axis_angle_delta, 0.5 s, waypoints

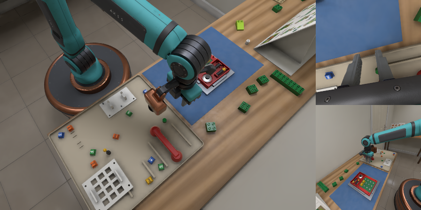R 728 -3 76, 0 0 -100, 95 -30 0, 27. Camera 846 -274 646, -27 33 -91, 81 59 -3

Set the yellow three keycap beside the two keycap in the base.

position: 4.9 -22.3 -0.3; rotation: -0.03 0.02 -1.00 2.5
